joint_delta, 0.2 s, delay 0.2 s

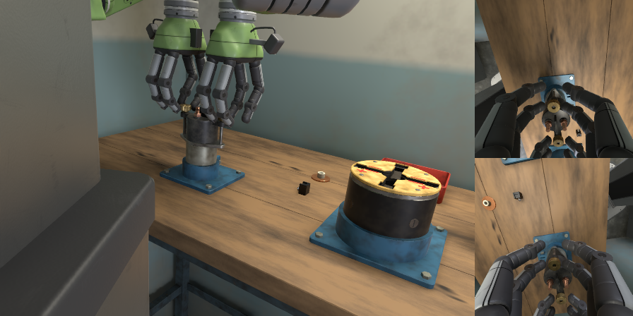R joints -13 -32 74 64 130 135 0, 428 -119 136, 0 0 -100, -80 60 0, 25, tips 18 -20 146, 18 21 147, -18 22 147, -18 -21 147. L joints -28 12 25 76 60 -148 -129, 491 -16 136, 0 0 -100, 80 -60 0, 25, tips 18 21 146, 18 -20 147, -18 -21 146, -18 21 147. Torso joints 774. Camera -175 -173 274, 94 6 -34, 9 -99 7

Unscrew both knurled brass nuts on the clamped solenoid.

R478515455554466544908500t500500500i500500500m500499500r500500500 L493548435526507491093501t500500500i500500500m500501500r500500500 T497
